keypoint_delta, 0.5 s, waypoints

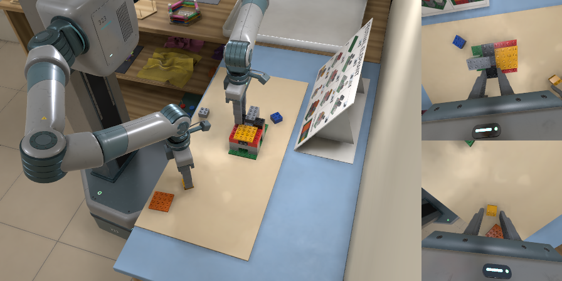R -167 1092 796, 0 100 0, 27 0 -96, 46. L 11 1045 1000, 0 100 1, -33 0 -94, 30. Camera 1142, -6 76 65, 100 8 0

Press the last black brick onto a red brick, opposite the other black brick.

L499504501510501528490501471
